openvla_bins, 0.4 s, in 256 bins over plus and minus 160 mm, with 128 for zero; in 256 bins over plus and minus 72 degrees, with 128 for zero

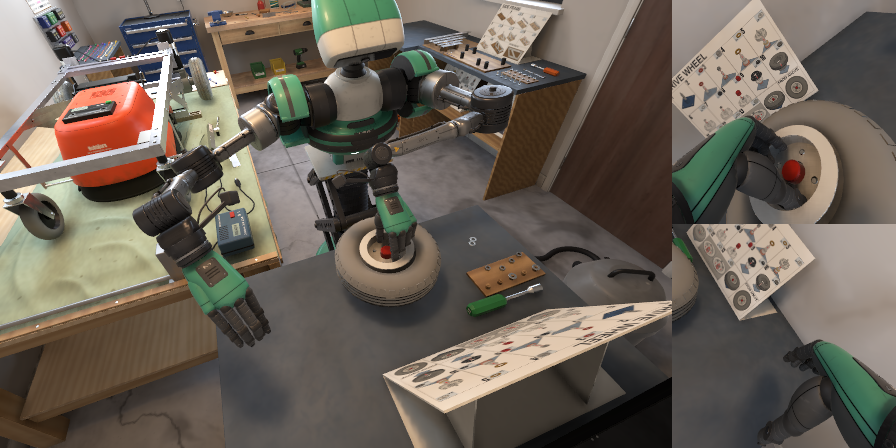R -166 160 571, 7 73 68, 73 43 -53, 95, tips 15 -8 124, 21 102 126, 4 102 125, -12 103 122, -27 100 104. L 126 62 753, 5 77 64, -36 -58 73, 46, tips 15 -2 126, 15 -81 129, 7 -44 75, -10 -40 66, -22 -39 60. Base. Camera 690, -7 -72 -69

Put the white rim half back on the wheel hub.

128 128 128 128 128 128 253 128 128 128 128 128 128 128 128 128 128 128 128 128 128 128 132 128 128 128 133 132 255 127 128 128 129 127 128 128 128 128 128 128 128 128 128 128 128 128 128
